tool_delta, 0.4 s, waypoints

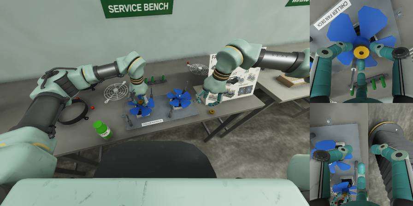R 259 410 339, 0 100 0, -35 0 -94, 43, tips 0 -29 146, 26 15 146, -26 15 146. L -83 469 381, 0 100 -1, -97 0 -23, 40, tips 0 28 146, 24 -14 147, -24 -14 147. Base. Head 0 52. Camera 585, 0 79 62, 100 0 0

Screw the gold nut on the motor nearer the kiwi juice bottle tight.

R500500500500500500500t500499500i500500500m500500501 L501500500500500435487t500492500i494505500m506504500 B500500501
